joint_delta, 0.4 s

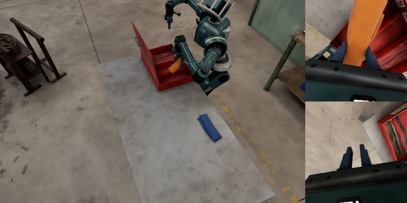R joints 100 67 -84 124 102 -100 58, 360 -267 186, 0 0 -100, -1 100 0, 20. L joints 88 66 -66 133 106 -107 -58, 310 244 198, -1 0 -100, 79 -61 -1, 46. Torso joints 335. Base. Camera 471 1518 1319, 3 -62 -78, -100 -1 -3

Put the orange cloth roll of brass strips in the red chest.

R501500501499502499500500 L545384440430484516409492 T499
